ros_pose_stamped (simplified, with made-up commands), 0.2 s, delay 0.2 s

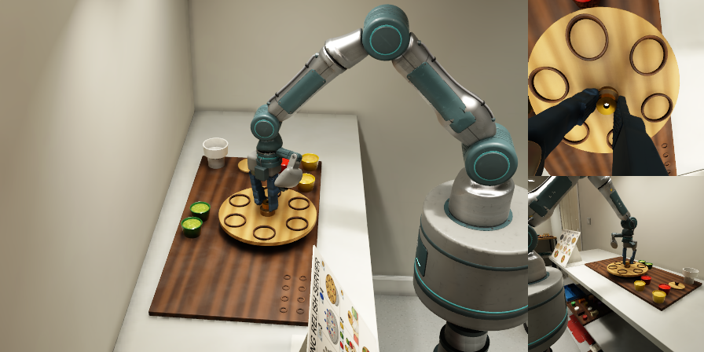R 575 -17 953, -6 3 -100, -85 52 6, 28. Base. Camera 414 1546 2026, 10 -84 -53, -99 -11 0
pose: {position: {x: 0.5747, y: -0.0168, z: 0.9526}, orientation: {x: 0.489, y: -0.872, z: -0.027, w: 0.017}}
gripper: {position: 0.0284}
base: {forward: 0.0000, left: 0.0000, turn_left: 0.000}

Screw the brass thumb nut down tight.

pose: {position: {x: 0.5855, y: -0.0101, z: 0.9523}, orientation: {x: 0.063, y: -0.997, z: -0.032, w: 0.001}}
gripper: {position: 0.0000}
base: {forward: 0.0001, left: -0.0002, turn_left: 0.000}
